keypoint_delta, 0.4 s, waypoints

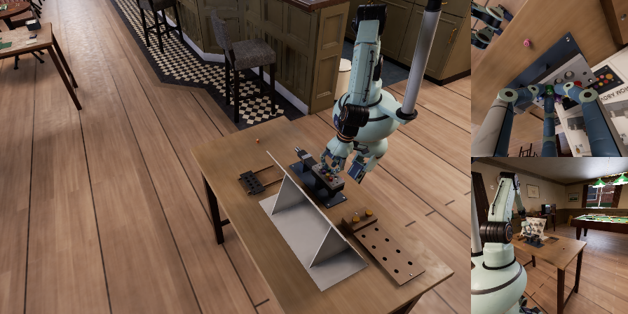R 312 873 871, -17 98 3, -69 -10 -71, 19, tips 0 -18 146, 15 9 147, -16 8 146. Base. Camera 1003, -5 67 74, 100 8 0

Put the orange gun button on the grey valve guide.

R464476537502500497508502503t500501500i499499500m500500500 B500500500
